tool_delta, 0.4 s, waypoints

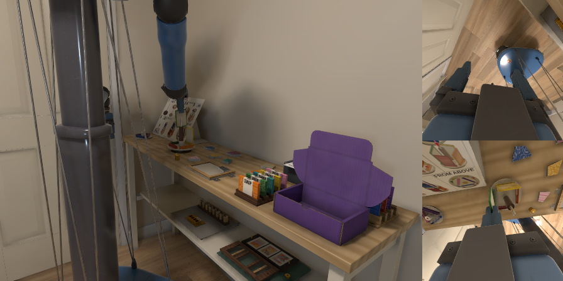R -164 202 1530, 6 100 2, 61 -2 -79, 3. L -562 331 1450, 0 100 0, 88 0 -48, 94. Base. Camera 1253, 0 23 97, 100 -2 0

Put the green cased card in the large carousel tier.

R469500562502493504498 L500500499 B500500500
